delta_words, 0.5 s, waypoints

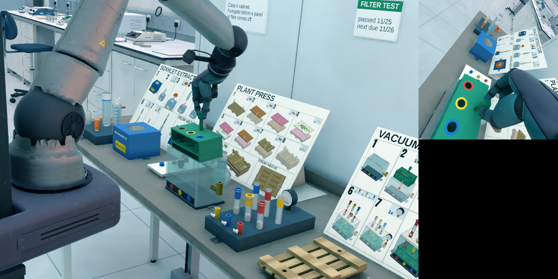R 0 316 1279, 2 100 2, -47 -1 88, 4, tips 15 34 124, 15 61 125, 6 45 63, -10 43 55, -22 41 51. Base. Camera 1340, 2 29 96, 100 -7 0

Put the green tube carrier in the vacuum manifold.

R right 6 down 10 away 4 tipnear 3 tipleft 4 close 4t502518494i503481493m500500500r500500500l500500500 B500500500
